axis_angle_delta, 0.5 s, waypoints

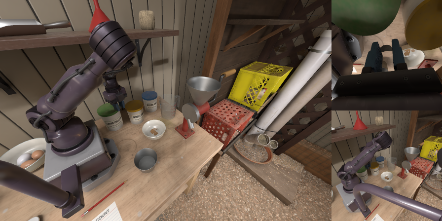R 209 121 174, 0 0 -100, 95 30 0, 22. Camera 122 -412 537, 47 62 -63, 80 -60 0

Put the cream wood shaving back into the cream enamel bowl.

position: 7.5 -9.5 -1.2; rotation: 0.00 0.00 -1.00 66.7; gripper: 2.1
